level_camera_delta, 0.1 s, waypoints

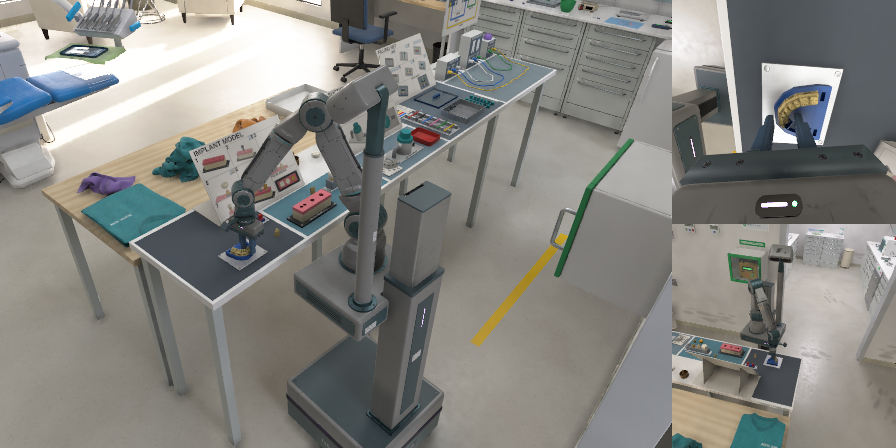R -268 1145 1378, 0 100 0, -86 0 52, 28. Base. Camera 1179, 2 60 80, 100 -3 0

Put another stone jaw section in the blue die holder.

R510460510 B500500500
